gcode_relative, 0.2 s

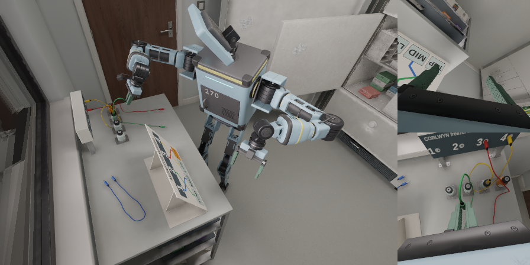R 439 -395 224, 37 -29 -88, -48 -87 8, 10. L 441 339 199, 42 -1 -91, 0 100 -1, 110. Base. Camera 1050 454 1031, -59 -36 -73, -56 83 5

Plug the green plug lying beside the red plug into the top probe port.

T1 G91 G1 X52.2 Y5.1 Z-8.2 A-2.6 B-9.8 C-0.7 S0.0
